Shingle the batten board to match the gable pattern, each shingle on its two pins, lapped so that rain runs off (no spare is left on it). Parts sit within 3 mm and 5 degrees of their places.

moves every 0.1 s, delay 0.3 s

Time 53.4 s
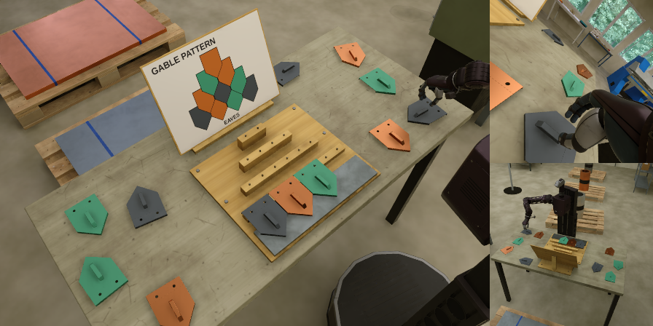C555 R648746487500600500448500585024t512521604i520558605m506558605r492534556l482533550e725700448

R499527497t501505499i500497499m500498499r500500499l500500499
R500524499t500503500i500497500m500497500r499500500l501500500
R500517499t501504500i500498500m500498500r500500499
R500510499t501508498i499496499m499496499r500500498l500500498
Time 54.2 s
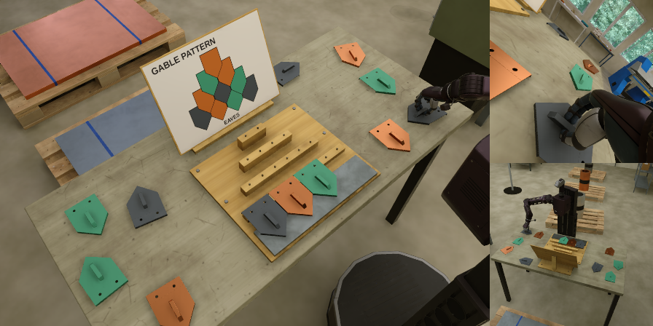C555 R648758486500600500447500585014t513527603i519553604m505554604r492534554l482533549e725704447

Rt501511497i499495499r500500498l501500498
Rr500500498l501501498
R499496499t501511497m499496499r500500498l500500498
R500488500i500495499r500500498l500500498
R499476500m499495498r500500498l500500498
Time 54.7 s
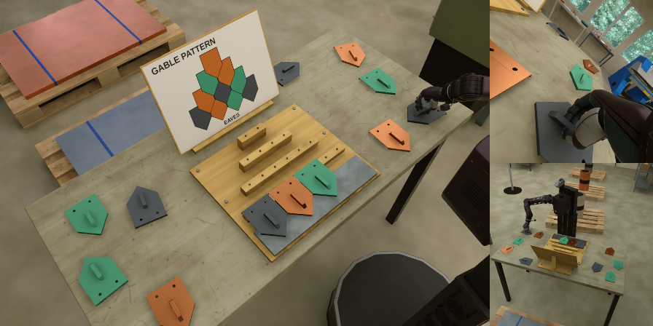C555 R648758486500600500447500585008t513530603i519551604m506551603r492534552l483533546e725705447

R499467499t501511496i499493498m500494498r500500498
R499467499
R499473499
R499484499m500494498r500501499l500501499
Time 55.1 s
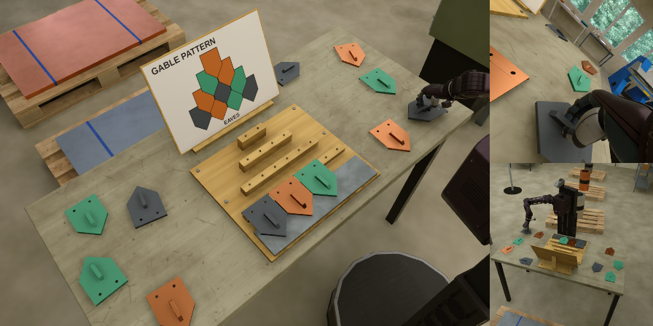C555 R648750486500600500447500585008t513531603i520551605m505551604r492533549l482533544e725702447

hold
hold
hold
R496492497500498500500t501512496m500493497r499501499l500501500
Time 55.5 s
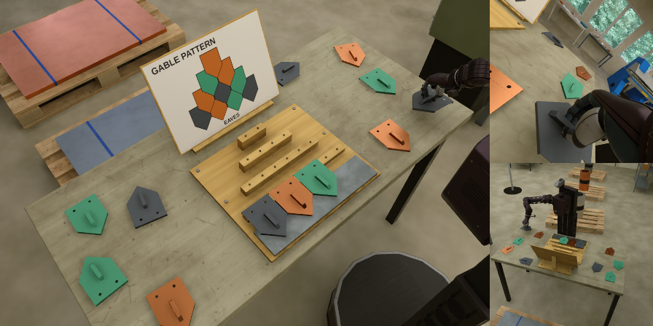C555 R648743486500600500447500585008t513531603i519551605m505551604r492534548l482534543e726699447

R490485492500494500500
R477484483501486500500
R465488474501478500500e484499513
R455493467501471500500
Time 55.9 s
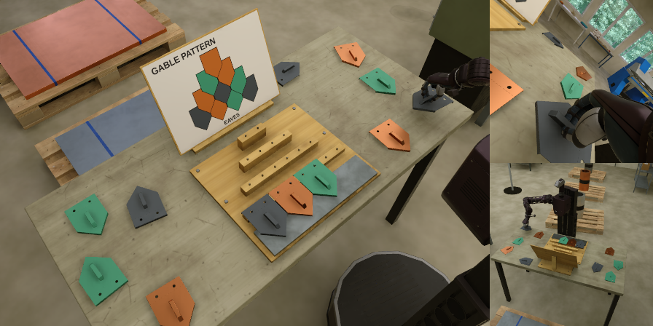C555 R646740485500600500444500583008t513530603i519551605m506550604r491535547l482535543e725699448

R450496463501468500500
R448499461500467500500
R447499460500466500500
R447500461501466500500
